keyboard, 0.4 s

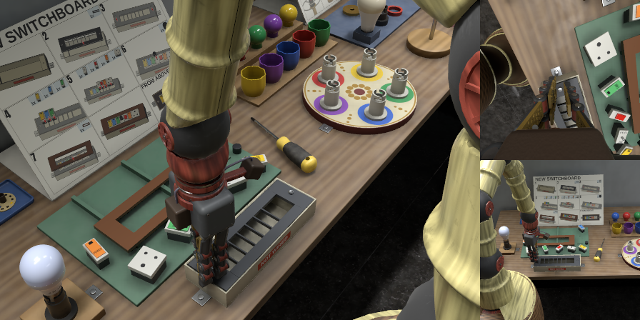R -58 691 505, 0 100 0, -56 0 83, 14. Camera 1533, -1 68 73, 100 1 0

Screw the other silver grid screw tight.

> d4 s2 q47
